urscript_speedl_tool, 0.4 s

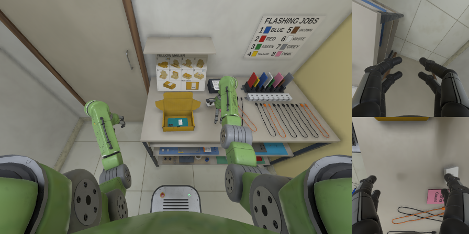R 276 697 509, 0 100 0, -5 0 100, 126, tips 19 -79 144, 18 79 144, -18 79 144, -18 -79 144. L -370 679 394, -10 97 24, -92 0 -38, 36, tips 18 26 146, 18 -26 147, -18 -26 147, -18 27 147. Base. Head 0 56. Camera 798, 0 83 56, 100 0 0

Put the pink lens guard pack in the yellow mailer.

speedl(in_tool([-0.001, 0.001, 0.001, 0.00, 0.00, 0.00]), a=5) # right
rq_move(0) # right
set_thumb([0.000, 0.000, 0.000]) # right
set_index([0.000, 0.000, 0.000]) # right
set_middle([0.000, 0.000, 0.000]) # right
set_ring([0.000, 0.000, 0.000]) # right
speedl(in_tool([-0.001, -0.002, 0.001, 0.00, 0.00, 0.00]), a=5) # left
rq_move(182) # left
set_thumb([0.000, 0.000, 0.000]) # left
set_index([0.000, 0.000, 0.000]) # left
set_middle([0.000, 0.000, 0.000]) # left
set_ring([0.000, 0.000, 0.000]) # left
set_base([0.144, -0.107, -0.004])
set_head([0.00, 0.00])
